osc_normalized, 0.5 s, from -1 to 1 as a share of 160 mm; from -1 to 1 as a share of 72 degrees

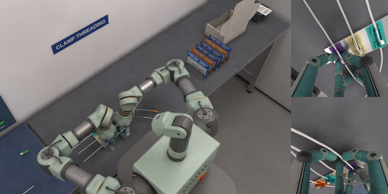R 407 -65 8, 2 29 -96, -38 89 26, 13, tips 0 -15 132, 13 7 133, -13 7 133. L 407 14 25, 0 -1 -100, 100 -6 0, 9, tips 0 14 147, 9 -8 145, -10 -8 146. Base. Camera -203 421 1368, 40 -44 -81, -73 -68 2

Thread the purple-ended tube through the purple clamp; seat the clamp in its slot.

[0.000, 0.000, 0.000, 0.000, 0.000, 0.000, 0.81, 0.000, 0.000, 0.000, 0.000, 0.000, 0.000, 0.000, 0.000, 0.000, 0.000, 0.000, 0.000, 0.000, 0.000, 0.000, 0.84, 0.000, 0.039, 0.016, 0.011, -0.023, 0.006, -0.011, -0.026, 0.003, 0.000, 0.000, 0.000]
